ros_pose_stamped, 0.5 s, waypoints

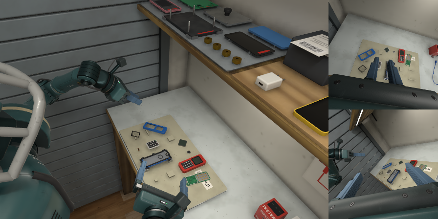R 400 2 278, 46 87 -19, 78 -49 -39, 110. L 426 335 284, 70 2 -71, 8 -100 5, 23. Base. Camera 252 -339 832, 30 70 -65, 93 -37 2
right_pose: {position: {x: 0.4005, y: 0.0019, z: 0.2781}, orientation: {x: -0.727, y: -0.255, z: -0.467, w: 0.433}}
right_gripper: {position: 0.1100}
left_pose: {position: {x: 0.4264, y: 0.3352, z: 0.2837}, orientation: {x: 0.924, y: 0.047, z: 0.380, w: 0.008}}
left_gripper: {position: 0.0230}
base: {forward: 0.0000, left: 0.0000, turn_left: 0.000}

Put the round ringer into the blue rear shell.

right_pose: {position: {x: 0.4008, y: 0.0019, z: 0.2780}, orientation: {x: -0.727, y: -0.256, z: -0.467, w: 0.434}}
left_pose: {position: {x: 0.4515, y: 0.2803, z: 0.2122}, orientation: {x: 0.975, y: 0.046, z: 0.217, w: -0.011}}
left_gripper: {position: 0.0125}
base: {forward: -0.0001, left: 0.0001, turn_left: 0.000}
